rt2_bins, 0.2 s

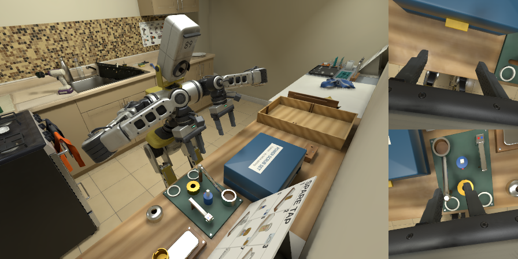R 426 -169 199, 34 5 -94, 14 -99 0, 35. L 358 65 167, 34 3 -94, 9 -100 0, 82. Base. Camera 810 -479 622, -66 52 -55, 65 76 -6

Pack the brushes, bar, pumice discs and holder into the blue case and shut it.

1 128 128 128 128 128 128 173 128 128 128 128 128 128 65 128 128 128
